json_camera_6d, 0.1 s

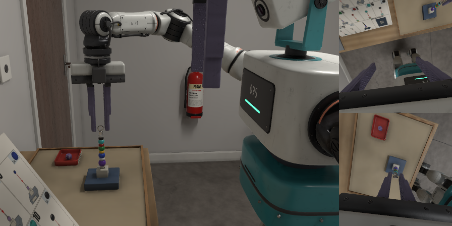R -182 33 816, -3 96 29, 96 -5 26, 23. L 56 -68 507, -2 95 30, -5 -30 95, 128. Base. Camera 453, 2 -96 -29
{"right": {"position": [-0.182, 0.033, 0.816], "rotation": [-0.266, -0.289, 0.920, 0.964, -0.054, 0.262], "gripper": 0.023}, "left": {"position": [0.056, -0.068, 0.507], "rotation": [-0.999, -0.006, -0.054, -0.050, -0.297, 0.954], "gripper": 0.128}, "base": [0.000, 0.000, 0.000]}

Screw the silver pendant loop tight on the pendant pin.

{"right": {"position": [-0.182, 0.034, 0.817], "rotation": [-0.675, -0.231, 0.701, 0.738, -0.179, 0.651], "gripper": 0.023}, "left": {"position": [0.056, -0.068, 0.507], "rotation": [-0.999, -0.005, -0.053, -0.049, -0.297, 0.954], "gripper": 0.128}, "base": [0.000, 0.000, 0.000]}
